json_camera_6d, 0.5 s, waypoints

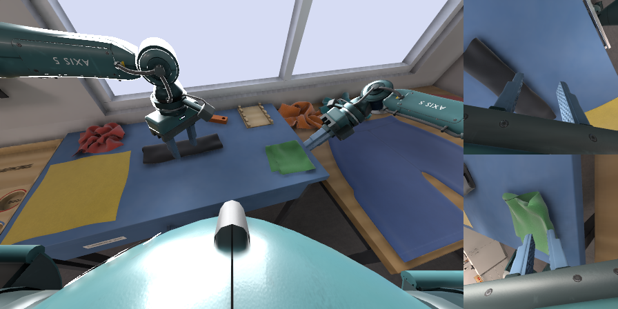R 258 -31 511, -64 61 46, 72 28 63, 20. L -128 -19 420, -1 66 75, -58 60 -55, 51. Base. Head 0 49. Camera 1211, 0 -66 -75
{"right": {"position": [0.258, -0.031, 0.511], "rotation": [-0.255, -0.739, 0.623, 0.721, 0.284, 0.632], "gripper": 0.020}, "left": {"position": [-0.128, -0.019, 0.420], "rotation": [0.816, 0.440, -0.376, -0.578, 0.604, -0.548], "gripper": 0.051}, "base": [0.000, 0.000, 0.000], "head": [0.002, 0.851]}

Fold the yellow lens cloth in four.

{"right": {"position": [0.253, -0.051, 0.496], "rotation": [-0.300, -0.741, 0.601, 0.803, 0.145, 0.579], "gripper": 0.028}, "left": {"position": [-0.128, -0.018, 0.420], "rotation": [0.815, 0.442, -0.375, -0.579, 0.602, -0.550], "gripper": 0.051}, "base": [0.000, 0.000, 0.001], "head": [0.002, 0.851]}
